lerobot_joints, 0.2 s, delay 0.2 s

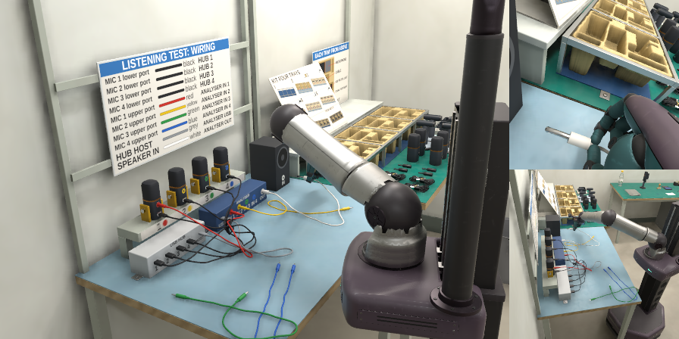R joints 37 69 -51 69 48 25 34, 339 -652 42, 25 -12 -96, -41 -91 1, 0, tips 17 37 106, 19 52 108, 7 45 62, -10 43 55, -22 42 50. Torso joints 625. Base. Camera 62 1009 729, 26 -90 -35, -96 -27 -4
{"j1.pos": 37.3, "j2.pos": 69.4, "j3.pos": -51.3, "j4.pos": 68.5, "j5.pos": 48.1, "j6.pos": 25.2, "j7.pos": 33.5, "grip.pos": 0, "thumb_x.pos": 17.0, "thumb_y.pos": 37.4, "thumb_z.pos": 106.3, "index_x.pos": 19.0, "index_y.pos": 52.1, "index_z.pos": 108.0, "middle_x.pos": 6.6, "middle_y.pos": 45.2, "middle_z.pos": 62.1, "ring_x.pos": -10.0, "ring_y.pos": 42.9, "ring_z.pos": 55.4, "little_x.pos": -22.1, "little_y.pos": 41.6, "little_z.pos": 50.3, "t1.pos": 624.9, "forward.pos": 0.0, "left.pos": 0.0, "turn_left.pos": 0.0}

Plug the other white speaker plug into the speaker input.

{"j1.pos": 36.3, "j2.pos": 75.5, "j3.pos": -57.4, "j4.pos": 58.6, "j5.pos": 44.6, "j6.pos": 34.3, "j7.pos": 43.2, "grip.pos": 0, "thumb_x.pos": 18.1, "thumb_y.pos": 45.1, "thumb_z.pos": 102.2, "index_x.pos": 20.1, "index_y.pos": 44.8, "index_z.pos": 103.6, "middle_x.pos": 6.5, "middle_y.pos": 44.5, "middle_z.pos": 62.7, "ring_x.pos": -10.1, "ring_y.pos": 43.0, "ring_z.pos": 55.2, "little_x.pos": -21.8, "little_y.pos": 41.6, "little_z.pos": 50.2, "t1.pos": 624.9, "forward.pos": 0.1, "left.pos": -0.1, "turn_left.pos": 0.0}
